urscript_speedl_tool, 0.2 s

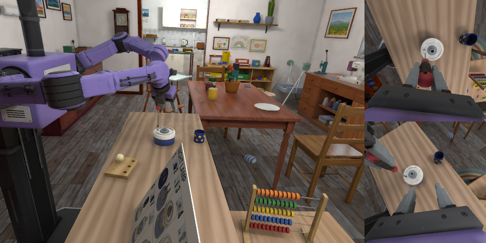R -44 315 947, 20 82 53, 93 0 -36, 50. L -104 316 1079, 0 100 0, 95 0 -33, 31. Base. Camera 1328, 2 37 93, 100 -5 0

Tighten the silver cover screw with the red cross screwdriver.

speedl(in_tool([0.000, 0.000, 0.000, 0.00, 0.00, 0.00]), a=5) # right
rq_move(119) # right
speedl(in_tool([-0.003, 0.002, 0.009, 0.00, 0.00, 0.00]), a=5) # left
rq_move(198) # left
set_base([0.000, 0.000, 0.00])
